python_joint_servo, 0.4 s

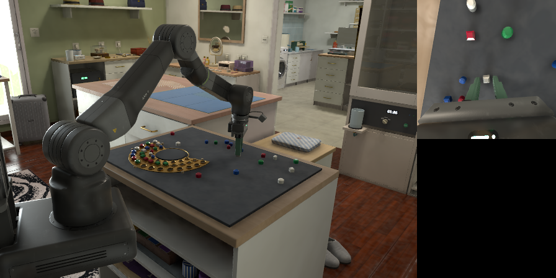R joints -31 64 52 0 64 69, 667 285 35, 0 0 -100, -62 -79 0, 28. Torso joints 504. Base. Camera 40 -846 533, 38 86 -33, 92 -39 2
arm.servo_j([-0.536, 1.117, 0.911, 0.001, 1.112, 1.203])
arm.gripper.move(0.028)
torso.move(0.504)
base.move(0.000, 0.000, 0.000)

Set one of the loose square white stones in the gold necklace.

arm.servo_j([-0.536, 1.127, 0.911, 0.001, 1.102, 1.204])
arm.gripper.move(0.000)
